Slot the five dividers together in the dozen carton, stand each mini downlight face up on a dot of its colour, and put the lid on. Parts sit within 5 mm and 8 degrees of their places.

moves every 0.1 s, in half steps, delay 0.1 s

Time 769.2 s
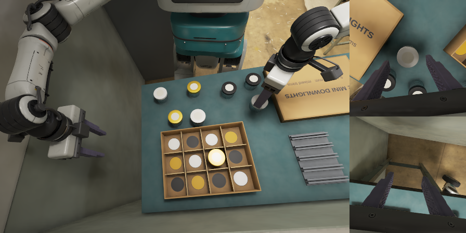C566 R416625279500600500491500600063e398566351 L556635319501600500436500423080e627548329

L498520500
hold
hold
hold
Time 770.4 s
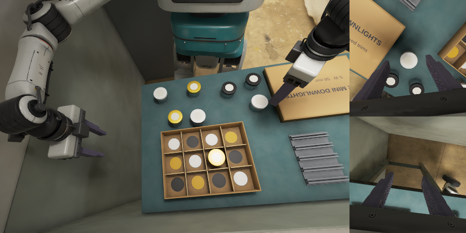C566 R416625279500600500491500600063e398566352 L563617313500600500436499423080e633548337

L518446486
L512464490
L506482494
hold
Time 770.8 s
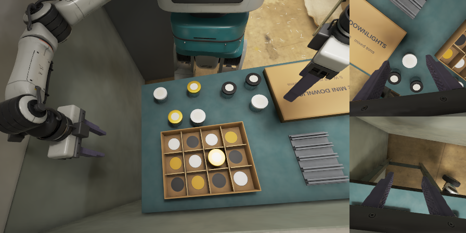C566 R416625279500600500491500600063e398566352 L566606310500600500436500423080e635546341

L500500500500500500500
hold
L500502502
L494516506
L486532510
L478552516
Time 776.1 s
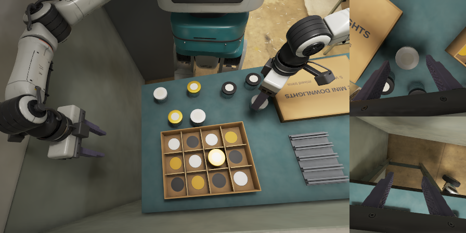C566 R416625279500600500491500600063e398566351 L556637319500600500436500423080e628550329

L530414475
L532406473e521484536
L530412475e514482528
L526424480e508488518
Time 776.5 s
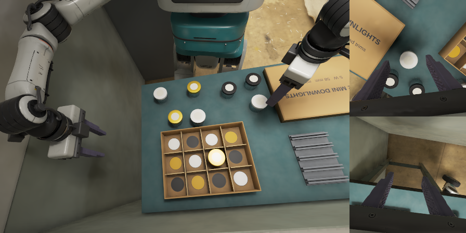C566 R416625279500600500491500600063e398566352 L562619314499600500436499423080e634548337

L520446486e504492510
L512464490e500490506
L506482494
hold
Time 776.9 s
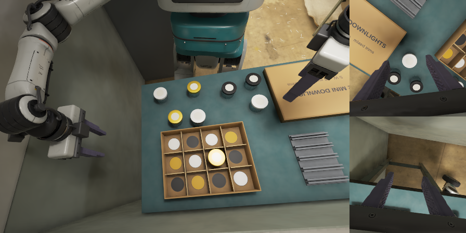C566 R416625279500600500491500600063e398566352 L566606311499600500436500423080e635546341

hold
hold
hold
L494514504
L486532510
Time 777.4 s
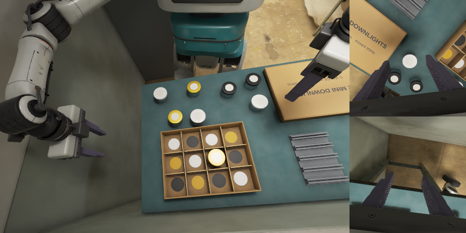C566 R416625279500600500491500600063e398566352 L566606310500600500436500423080e635546340

L478554518
L470570525
L464584529
L464592529e475504464
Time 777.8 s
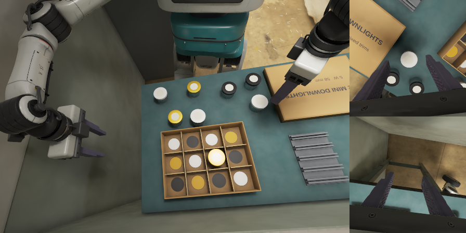C566 R416625279500600500491500600063e398566351 L561619315500600500436500423080e633547337

L470586525
L480574518
L488556510
L494538504
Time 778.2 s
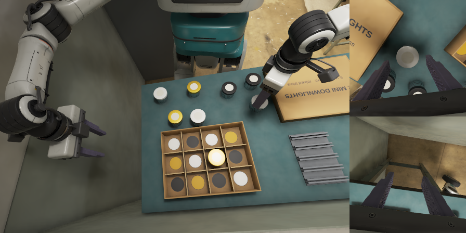C566 R416625279500600500491500600063e398566351 L555637320501600500436501423080e627549329

L498520502
hold
hold
hold
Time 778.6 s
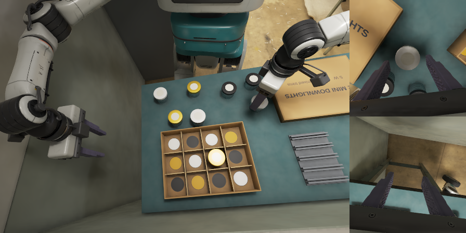C566 R416625279500600500491500600063e398566351 L555641320500600500436500423080e626551327

hold
L504484494
L510466490
L518448486
L524430482e525484536
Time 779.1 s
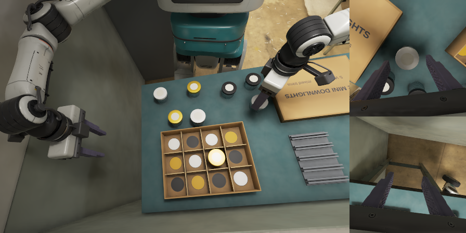C566 R416625279500600500491500600063e398566351 L556637319500600500436500423080e628551329

L530414475e525480540
L532406473
L530412475
L526426480
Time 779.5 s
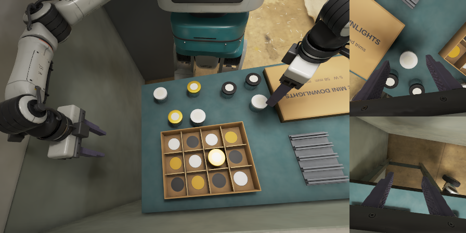C566 R416625279500600500491500600063e398566352 L562619314499600500436499423080e634548338

L518446484
L512464490
L506482496
hold
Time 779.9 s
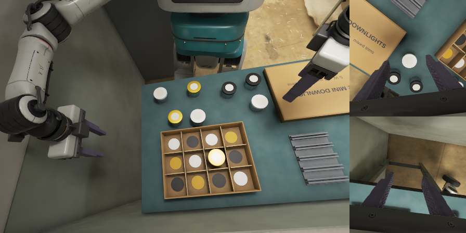C566 R416625279500600500491500600063e398566352 L566607311500600500436500423080e635546340

L500500498
hold
L498502500
L494516506
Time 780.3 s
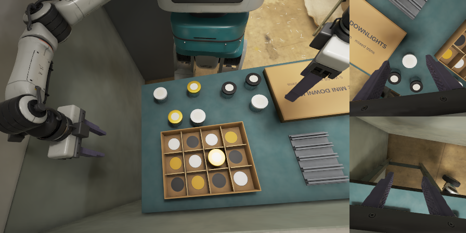C566 R416625279500600500491500600063e398566352 L566606310500600500436500423080e635546340

L488532512
L478552518e494502488
L470570525e488500480
L466584529e479506470
